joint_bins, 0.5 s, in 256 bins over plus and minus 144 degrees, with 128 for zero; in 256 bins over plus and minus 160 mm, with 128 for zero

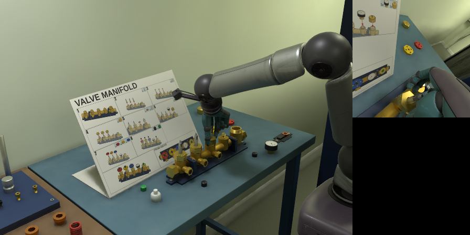R joints -71 31 -61 100 -11 57 86, 501 86 89, 0 1 -100, 43 -90 -1, 47, tips 15 15 124, 24 77 125, 6 78 126, -10 40 63, -22 40 57. Torso joints 603. Base. Camera -217 966 632, 65 -65 -38, -71 -70 -1

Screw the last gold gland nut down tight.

142 113 142 138 129 104 86 126 128 128 128 128 128 128 128 128 128 128 128 130 128 128 129 128 128 128 128
